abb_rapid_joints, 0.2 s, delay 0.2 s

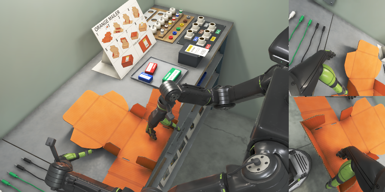R joints 38 13 -43 102 34 -109 22, 417 -55 857, -38 -20 -90, 79 43 -43, 93, tips 16 -14 122, 20 93 127, 4 96 125, -12 94 122, -27 95 107. L joints 54 23 -18 43 71 -73 37, 649 215 893, -12 -89 -44, -82 -16 55, 96, tips 15 17 120, 21 -112 120, 4 -114 121, -12 -113 118, -28 -110 98. Torso joints 424. Base. Camera 119 696 1797, 34 -66 -67, -89 -46 0
T_ROB_R: MoveAbsJ [38.4,12.8,-42.6,102.4,34.3,-108.9,22.5], vmax, fine, tool0;
T_ROB_R: g_MoveTo 93.3;
T_ROB_R: Set_thumb [16.3,-14.2,122.2];
T_ROB_R: Set_index [20.1,92.6,126.6];
T_ROB_R: Set_middle [3.6,95.7,125.3];
T_ROB_R: Set_ring [-12.4,94.2,121.8];
T_ROB_R: Set_little [-27.5,95.3,106.9];
T_ROB_L: MoveAbsJ [53.5,23.4,-18.2,43.2,70.9,-73.5,36.6], vmax, fine, tool0;
T_ROB_L: g_MoveTo 96.0;
T_ROB_L: Set_thumb [15.4,17.1,120.1];
T_ROB_L: Set_index [20.7,-112.3,120.3];
T_ROB_L: Set_middle [3.9,-113.9,121.1];
T_ROB_L: Set_ring [-12.5,-112.9,118.3];
T_ROB_L: Set_little [-28.1,-109.6,98.2];
Set_torso [424.2];
Set_base [0.0,0.0,0.0];

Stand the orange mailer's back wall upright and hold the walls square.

T_ROB_R: MoveAbsJ [38.0,12.8,-43.1,101.1,34.4,-108.8,22.1], vmax, fine, tool0;
T_ROB_R: g_MoveTo 94.5;
T_ROB_R: Set_thumb [15.5,-9.8,123.4];
T_ROB_R: Set_index [20.6,99.0,125.5];
T_ROB_R: Set_middle [3.8,98.3,125.4];
T_ROB_R: Set_ring [-12.4,94.0,121.8];
T_ROB_R: Set_little [-27.5,94.9,107.2];
T_ROB_L: MoveAbsJ [53.1,22.2,-19.0,44.7,69.4,-72.5,39.3], vmax, fine, tool0;
T_ROB_L: Set_thumb [15.2,18.1,120.1];
T_ROB_L: Set_index [20.8,-112.3,120.4];
T_ROB_L: Set_middle [3.9,-112.1,122.1];
T_ROB_L: Set_ring [-12.5,-112.8,118.4];
Set_base [-0.1,0.0,0.0];
